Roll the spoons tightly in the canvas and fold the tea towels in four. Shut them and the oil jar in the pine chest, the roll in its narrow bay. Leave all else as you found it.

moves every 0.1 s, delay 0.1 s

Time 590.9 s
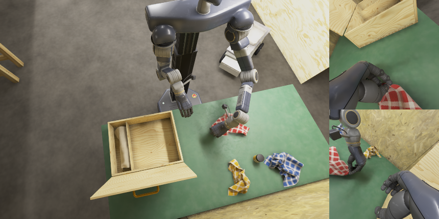C567 R536749351513599490540485410039t515520624i521574625m504574625r487575621l473577610e499760426 L582791331506599515588488547000t518450621i529444626m504450623r488452621l472450609e634739403

L481510497500503498500
L491504499
hold
L500499501
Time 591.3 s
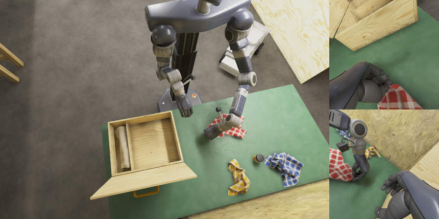C567 R536749351513599490540485410039t515520624i521574625m504574625r487575621l473577610e499760426 L577794330508598515589486544000t518450621i529444626m504450623r488452621l472450609e631739400

hold
Lt502478487i490519492
L500498500t500486492i491515493m500502499r500497500l500498500
L499497500t499502500i495508496m500496501r500493500l499495500
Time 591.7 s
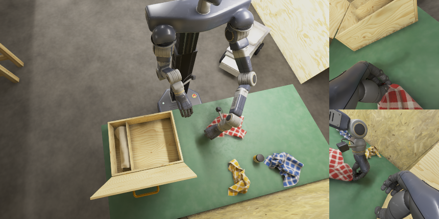C567 R536749351513599490540485410039t515520624i521574625m504574625r487575621l473577610e499760426 L577794329508599515589486544000t516449620i521439627m504450623r488451621l472449609e631739400

R500499501501500500500 L498497501t499517504i500500498m500489503r500488500l500489500
L498497501i498503498m501491503r500492500l501492500
L499497501t496525504i497496498m501484502r500490500l501491500
L499496501t498511502i499498500m500493501r500496500
